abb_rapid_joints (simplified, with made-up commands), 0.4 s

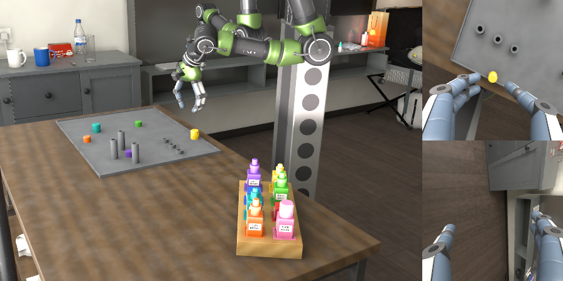R joints 66 -17 125 0 -109 0, 224 -541 155, 26 -58 -77, 31 -71 63, 126, tips 0 -75 146, 12 74 147, -12 74 147. L joints -3 -31 131 25 -71 137, 311 165 129, -2 2 -100, 72 -70 -3, 41, tips 0 29 145, 12 -29 147, -12 -28 147. Torso joints 711. Base. Camera 430 1628 574, -12 -92 -36, -99 12 2
T_ROB_R: MoveAbsJ [65.8,-17.1,125.0,0.1,-108.6,0.2], v10, fine, tool0;
T_ROB_R: g_MoveTo 126.1;
T_ROB_R: Set_thumb [0.0,-74.8,145.6];
T_ROB_R: Set_index [11.5,73.6,146.7];
T_ROB_R: Set_middle [-11.5,73.6,146.7];
T_ROB_L: MoveAbsJ [-3.3,-30.7,130.8,25.3,-70.8,136.9], v10, fine, tool0;
T_ROB_L: g_MoveTo 41.0;
T_ROB_L: Set_thumb [0.0,29.4,145.3];
T_ROB_L: Set_index [11.5,-29.1,147.1];
T_ROB_L: Set_middle [-11.5,-28.4,146.7];
Set_torso [710.9];
Set_base [0.0,0.0,0.0];

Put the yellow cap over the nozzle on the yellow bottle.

T_ROB_R: MoveAbsJ [65.9,-17.0,124.9,0.2,-108.6,0.2], v10, fine, tool0;
T_ROB_L: MoveAbsJ [-15.9,-34.0,121.9,12.3,-50.6,160.0], v200, fine, tool0;
T_ROB_L: g_MoveTo 40.8;
T_ROB_L: Set_thumb [0.0,28.8,145.2];
T_ROB_L: Set_index [11.5,-28.5,147.0];
T_ROB_L: Set_middle [-11.5,-28.3,146.6];
Set_base [-0.1,0.1,0.0];
